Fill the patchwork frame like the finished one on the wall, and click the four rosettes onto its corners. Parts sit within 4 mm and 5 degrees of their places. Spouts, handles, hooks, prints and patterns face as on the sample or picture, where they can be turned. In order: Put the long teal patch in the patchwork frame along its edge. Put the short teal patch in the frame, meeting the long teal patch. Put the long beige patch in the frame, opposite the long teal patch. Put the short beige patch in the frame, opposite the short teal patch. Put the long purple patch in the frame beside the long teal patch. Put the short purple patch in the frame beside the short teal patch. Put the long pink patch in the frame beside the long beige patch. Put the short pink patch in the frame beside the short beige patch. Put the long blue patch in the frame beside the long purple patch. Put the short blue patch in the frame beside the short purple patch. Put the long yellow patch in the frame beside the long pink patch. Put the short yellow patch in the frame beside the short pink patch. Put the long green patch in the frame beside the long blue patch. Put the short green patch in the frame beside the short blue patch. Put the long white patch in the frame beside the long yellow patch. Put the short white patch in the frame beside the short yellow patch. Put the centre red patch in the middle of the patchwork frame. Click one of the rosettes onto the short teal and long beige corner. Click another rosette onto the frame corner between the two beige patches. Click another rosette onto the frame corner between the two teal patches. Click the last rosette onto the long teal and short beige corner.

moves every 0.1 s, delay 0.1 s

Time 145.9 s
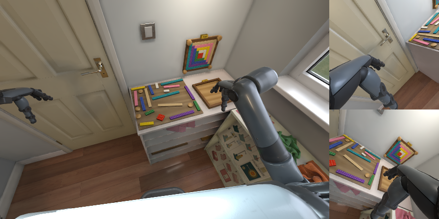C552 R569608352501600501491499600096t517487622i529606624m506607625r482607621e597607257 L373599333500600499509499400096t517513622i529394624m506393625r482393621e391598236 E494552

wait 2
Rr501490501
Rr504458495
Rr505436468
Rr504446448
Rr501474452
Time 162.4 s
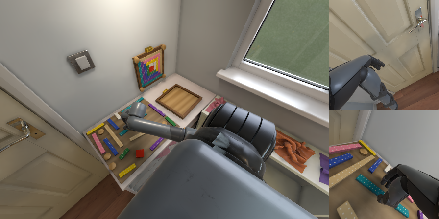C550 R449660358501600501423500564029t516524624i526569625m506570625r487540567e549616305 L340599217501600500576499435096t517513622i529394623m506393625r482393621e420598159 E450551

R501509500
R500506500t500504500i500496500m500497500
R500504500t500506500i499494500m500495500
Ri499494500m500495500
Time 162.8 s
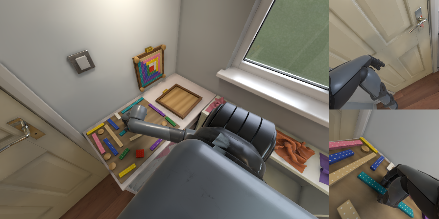C550 R449664358501600501423500564026t517525624i525568625m506568625r487540567e548616304 L340599217501600500576499435096t517513622i529394623m506393625r482393621e420598159 E450551

Rt500505500i499493500m500495500
Rt500499500i500498499m500495500
Ri500499499m500495500
Rt501505499i500496499m500499499
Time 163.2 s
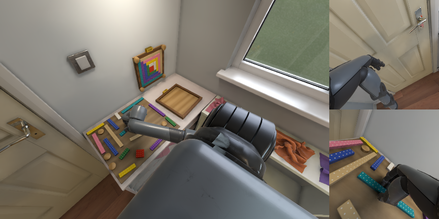C550 R449664358501600501423500564019t516527624i525563625m506563625r487540567e549616304 L340599217501600500576499435096t517513622i529394623m506393625r482393621e420598159 E450551

Rt501511498i500495499m500499499r500500498
Rt501514497i499493499m500498498r500500497
R500499500m500497498
R500491500i499492498m500496498r500500497
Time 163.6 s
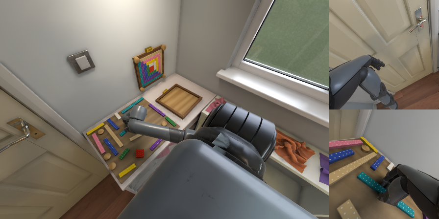C550 R449664358501600501423500564017t516529624i525563625m506563625r487541565e549616304 L340599217501600500576499435096t517513622i529394623m506393625r482393621e420598159 E450551

R501481501500501500500t502511497m500495498r500500497
R507475506500508500500
R514476511500515500500r500500497
R520482515500518500500
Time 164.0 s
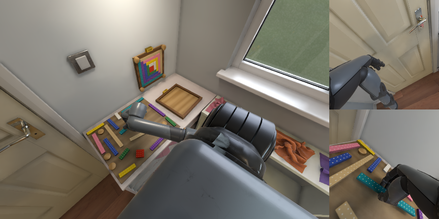C550 R451656360501600501429500570017t516529624i525562625m506563624r487541561e549616303 L340599217501600500576499435096t517513622i529394623m506393625r482393621e420598159 E450551

R524488519500518500500
R527493521500518499500m500496499r500501497
R528496522500519499500e504500496
R527498522500519500500
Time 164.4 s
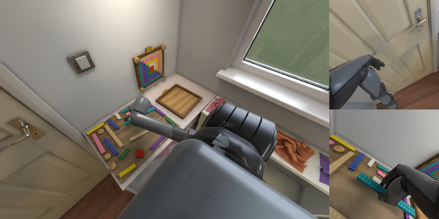C550 R461652367501600500447500585017t516529624i525562625m506563624r487541559e550617301 L340599217501600500576499435096t517513622i529394623m506393625r482393621e420598159 E450551

R527499521500519500500
R528500521500519500500r500501499
R527500521500518500500
R527500521500518499500
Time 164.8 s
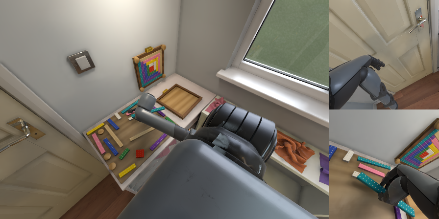C550 R475651377500600500477500597017t516529624i525562625m506563625r487542557e551617299 L340599217501600500576499435096t517513622i529394623m506393625r482393621e420598159 E450551

R527500522500519499500
R527500522500519500500
R528500521500518500500e497500504
R528500521500518500500e497499506
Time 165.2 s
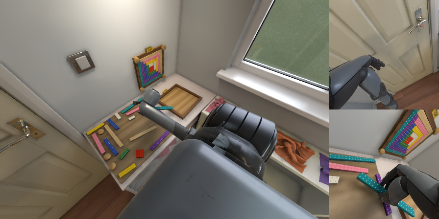C550 R487651386500600499505501600017t516529624i525562625m506563625r486542556e549618299 L340599217501600500576499435096t517513622i529394623m506393625r482393621e420598159 E450551

R528499521500519500500e495499507
R527500521500519500500
R527501522500519499500
R527502522500518499500
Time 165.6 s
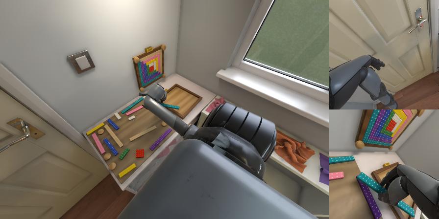C550 R499651395499600499533501594017t516529624i525562625m506563625r486542556e546617302 L340599217501600500576499435096t517513622i529394623m506393625r482393621e420598159 E450551

R528502521500518500500
R528505521500519500500
R525508520501518499500
R517512513501513499500
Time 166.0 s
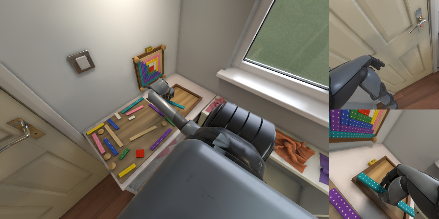C550 R511653404499600499558502581017t516529624i525562625m506563625r486542556e542616307 L340599217501600500576499435096t517513622i529394623m506393625r482393621e420598159 E450551

R508514506500507500500
R503510502500503500500
R501505500
hold
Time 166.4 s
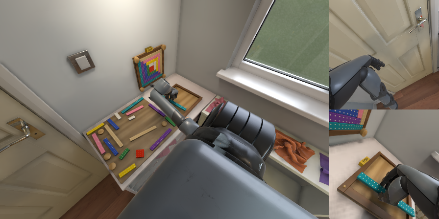C550 R515658406499600499566502575017t516529624i525562625m506563625r486542556e541616308 L340599217501600500576499435096t517513622i529394623m506393625r482393621e420598159 E450551

hold
hold
R500503499502501499500
R501506498
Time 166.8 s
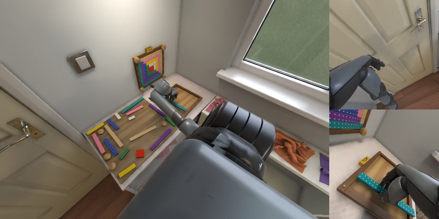C550 R515658406500600500566500575017t516529624i525562625m506563625r486542556e541616307 L340599217501600500576499435096t517513622i529394623m506393625r482393621e420598159 E450551

R501506498502501500500
R500504500
R500504500500500500500
R500505500
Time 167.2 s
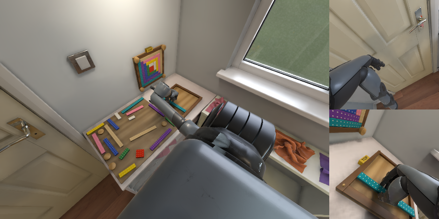C550 R515661406500600502567499574017t516529624i525562625m506563625r486542556e541616306 L340599217501600500576499435096t517513622i529394623m506393625r482393621e420598159 E450551

R500507500
R499507500
R499505500i499491497m500497499
R500503500t502508498i499493498
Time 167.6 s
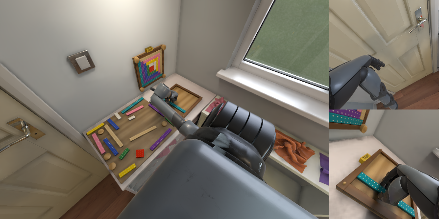C550 R515663406500600502567499574017t516529624i525562625m506563625r486542556e541616306 L340599217501600500576499435096t517513622i529394623m506393625r482393621e420598159 E450551

Rt501503500i500498500m500499500
Rt500499500i500501500m500501500
Rt500499500i500502500m500502500
Rt500498500i500502500m500502500
Rt500498500i500503500m500503500
Rt500496500i500504500m500503500
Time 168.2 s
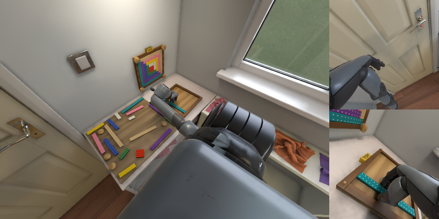C550 R515664406500600502567499574022t516526624i525565625m506565625r486542556e541616306 L340599217501600500576499435096t517513622i529394623m506393625r482393621e420598159 E450551

Rt500498500i500505500r500499502
Ri500503500r500499505
Rt501501500m500501500r500500506
R501500499499500501500i500499499r500499505
